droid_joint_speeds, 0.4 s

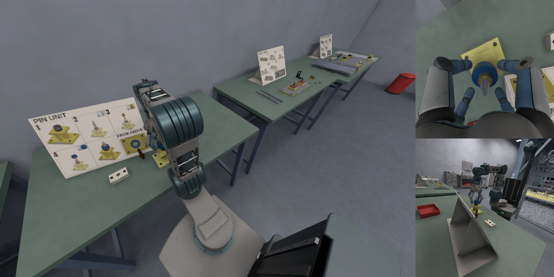R joints 11 3 -11 118 0 72 -24, 485 -92 116, 0 0 -100, 98 18 0, 76, tips 0 -48 158, 48 0 158, 0 47 158, -47 0 158. Torso joints 514. Base. Camera -7 105 627, 47 -51 -72, -74 -68 0

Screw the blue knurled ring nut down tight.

[-0.22, -0.04, -0.09, 0.08, 0.00, 0.01, 0.26, 0.53, 0.000, 0.003, -0.001, 0.000, 0.000, 0.000, 0.000, 0.000, 0.000, 0.000, 0.000, 0.000, 0.000, -0.001, 0.000, -0.003]
